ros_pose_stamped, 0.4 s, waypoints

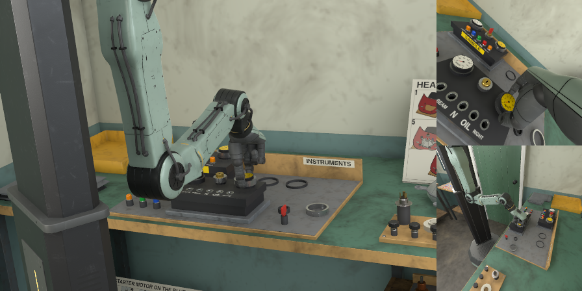R 468 273 103, 0 0 -100, 77 64 0, 32, tips 19 21 149, 20 91 150, 8 52 80, -13 48 72. Base. Camera -476 -1279 747, 47 83 -29, 85 -51 -9
pose: {position: {x: 0.4683, y: 0.2731, z: 0.1031}, orientation: {x: -0.422, y: -0.907, z: 0.001, w: 0.001}}
gripper: {position: 0.0320}
thumb: {thumb_x: 0.0191, thumb_y: 0.0208, thumb_z: 0.1487}
index: {index_x: 0.0200, index_y: 0.0913, index_z: 0.1499}
middle: {middle_x: 0.0082, middle_y: 0.0525, middle_z: 0.0798}
ring: {ring_x: -0.0133, ring_y: 0.0484, ring_z: 0.0716}
base: {forward: 0.0000, left: 0.0000, turn_left: 0.000}

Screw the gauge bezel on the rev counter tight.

pose: {position: {x: 0.4681, y: 0.2732, z: 0.1031}, orientation: {x: -0.620, y: -0.784, z: 0.000, w: -0.001}}
gripper: {position: 0.0179}
thumb: {thumb_x: 0.0212, thumb_y: 0.0356, thumb_z: 0.1468}
index: {index_x: 0.0215, index_y: 0.0764, index_z: 0.1480}
middle: {middle_x: 0.0082, middle_y: 0.0535, middle_z: 0.0755}
ring: {ring_x: -0.0133, ring_y: 0.0502, ring_z: 0.0677}
